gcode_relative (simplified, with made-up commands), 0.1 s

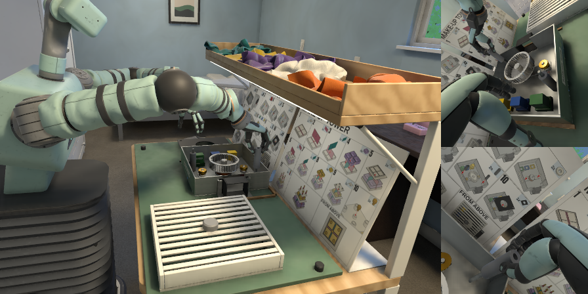R 685 -100 136, 14 0 -99, 99 0 14, 14, tips 13 27 104, 18 53 105, 3 54 104. L 499 119 146, 0 0 -100, -64 77 0, 79, tips 12 6 104, 18 -85 105, 3 -85 106. Base. Camera 296 -978 521, 27 89 -37, 96 -27 4

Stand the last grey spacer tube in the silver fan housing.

T1 G91 G1 X0.2 Y0.2 Z-11.3 A0.0 B0.0 C0.0 S0.3
T2 G91 G1 X0.0 Y0.0 Z0.0 A0.0 B0.0 C0.0 S78.5
